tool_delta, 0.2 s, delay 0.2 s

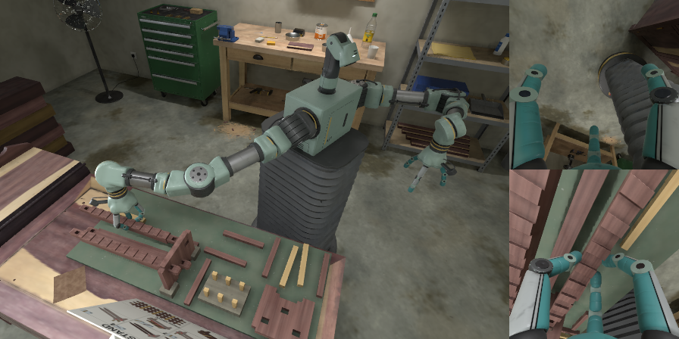R -433 842 640, 1 100 0, 36 -1 93, 30, tips 0 -29 147, 17 12 144, -14 12 144. L 666 740 788, 0 100 0, -72 0 -70, 142, tips 0 82 147, 71 -41 147, -71 -41 147. Base. Camera 969, 2 67 74, 100 -3 0

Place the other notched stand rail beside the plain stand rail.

R507499499500500500485t500515495i496492497m500491498 L500500500 B500500500
